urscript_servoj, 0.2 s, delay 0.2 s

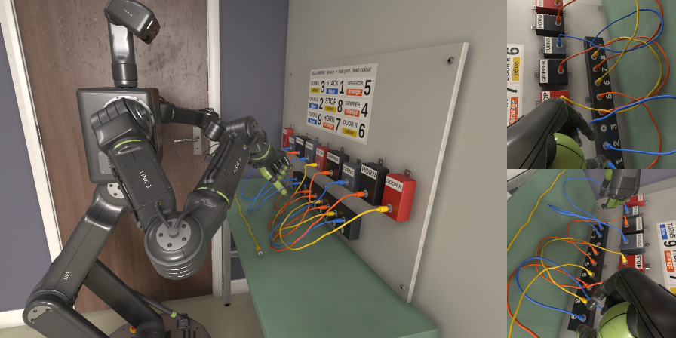R joints 29 52 -20 135 56 -78 -29, 436 -207 223, 54 -21 -82, 34 94 -2, 12, tips 15 28 124, 15 66 125, 6 43 74, -10 40 66, -21 39 60. L joints 75 42 -91 136 16 -85 28, 450 111 193, 59 41 -70, -60 80 -4, 11, tips 16 -28 124, 15 -65 125, 6 -43 74, -10 -40 66, -21 -39 59. Torso joints 447. Base. Camera 176 -890 497, 23 93 -29, 97 -24 2
servoj([0.5144, 0.9132, -0.3494, 2.3596, 0.9804, -1.3556, -0.5025]) # right
rq_move(224) # right
set_thumb([0.015, 0.028, 0.124]) # right
set_index([0.015, 0.066, 0.125]) # right
set_middle([0.006, 0.043, 0.074]) # right
set_ring([-0.010, 0.040, 0.066]) # right
set_little([-0.021, 0.039, 0.060]) # right
servoj([1.3037, 0.7311, -1.5847, 2.3719, 0.2851, -1.4798, 0.4959]) # left
rq_move(226) # left
set_thumb([0.016, -0.028, 0.124]) # left
set_index([0.015, -0.065, 0.125]) # left
set_middle([0.006, -0.043, 0.074]) # left
set_ring([-0.010, -0.040, 0.066]) # left
set_little([-0.021, -0.039, 0.059]) # left
set_torso([0.447])
set_base([0.000, 0.000, 0.0000])

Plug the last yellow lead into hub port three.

servoj([0.6323, 0.6770, -0.5866, 2.3652, 0.5109, -1.6079, -0.2004]) # right
rq_move(225) # right
set_little([-0.021, 0.039, 0.059]) # right
servoj([1.2661, 0.9174, -1.5529, 2.3747, 0.2591, -1.5323, 0.5707]) # left
set_thumb([0.015, -0.028, 0.124]) # left
set_ring([-0.010, -0.041, 0.066]) # left
set_little([-0.020, -0.039, 0.059]) # left
